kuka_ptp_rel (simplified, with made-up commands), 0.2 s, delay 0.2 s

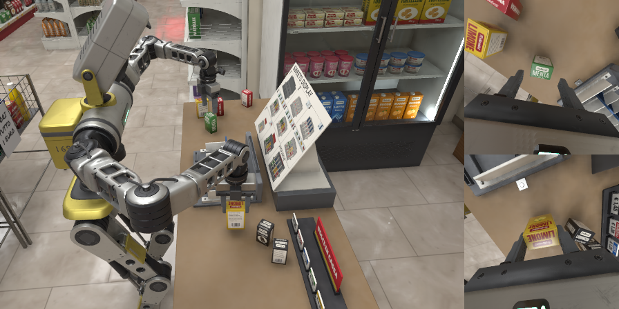R joints 105 53 -107 106 -83 83 -34, 434 -239 100, 0 0 -100, 100 -9 0, 57. L joints 116 75 -113 114 -83 89 68, 378 345 123, 0 0 -100, 51 -86 0, 70. Torso joints 406. Base. Camera 368 -940 844, 6 79 -61, 100 -9 -1

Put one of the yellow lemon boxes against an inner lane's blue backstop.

R: PTP_REL {A1 2.12, A2 -1.86, A3 3.20, A4 3.85, A5 3.04, A6 2.50, A7 -5.62}
R: GRIP(50.1)
